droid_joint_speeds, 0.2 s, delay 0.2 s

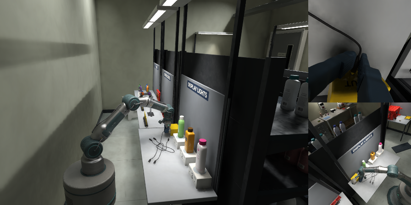R joints 15 43 72 20 58 17, 727 -113 35, 21 24 -95, 63 71 32, 9. Torso joints 55. Base. Camera -543 -1043 776, 73 62 -29, 65 -76 2

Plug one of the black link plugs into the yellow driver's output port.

[0.00, 0.01, -0.02, 0.00, 0.01, 0.00, 1.00, 0.000, 0.000, 0.000, 0.00]
